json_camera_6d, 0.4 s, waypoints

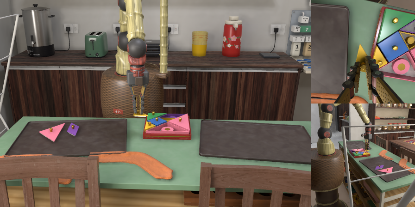R -79 24 1476, 0 93 36, 98 -7 18, 11. Base. Camera 675, 0 -93 -36
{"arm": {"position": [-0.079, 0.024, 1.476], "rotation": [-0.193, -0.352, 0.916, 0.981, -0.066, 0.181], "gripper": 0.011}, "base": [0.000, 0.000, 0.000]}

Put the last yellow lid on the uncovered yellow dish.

{"arm": {"position": [0.009, 0.010, 1.521], "rotation": [-0.742, -0.242, 0.625, 0.671, -0.273, 0.690], "gripper": 0.000}, "base": [0.000, 0.000, 0.000]}
